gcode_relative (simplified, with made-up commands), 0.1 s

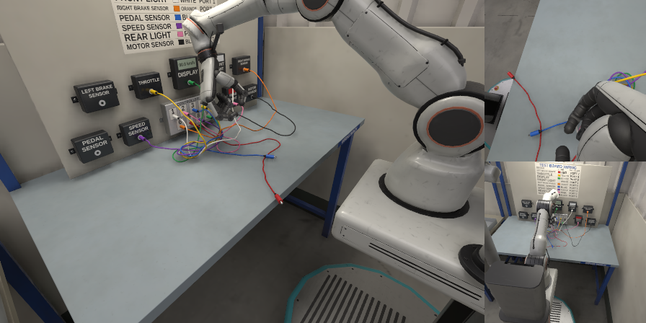R 599 4 155, -56 -50 -66, 4 78 -62, 11, tips 24 43 155, 25 90 157, 9 62 105, -14 57 94, -31 55 84. Base. Camera 86 584 422, 57 -64 -52, -76 -65 -2

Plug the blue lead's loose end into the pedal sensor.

G91 G1 X-9.0 Y-5.3 Z-6.3 A4.9 B1.2 C5.0 S11.0
